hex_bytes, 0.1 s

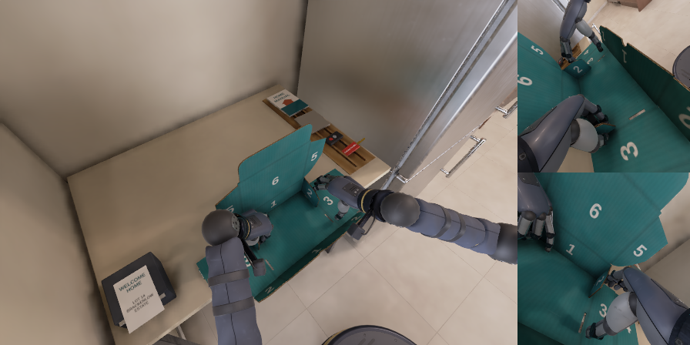R 186 632 375, -16 96 22, -57 -27 78, 86, tips 16 -3 125, 19 98 125, 4 97 125, -12 98 122, -28 98 106. L -20 658 267, -14 99 -1, -76 -11 -64, 0, tips 6 -36 123, 21 -49 121, 3 -49 118, -15 -113 121, -28 -104 103. Base. Camera 1474, -1 79 61, 100 2 0

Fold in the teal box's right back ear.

8A989782D8008008001C4800800800800800800800800800800800800800800800800800800800800800FFF800800800800800800800800800800800800800800800800800800
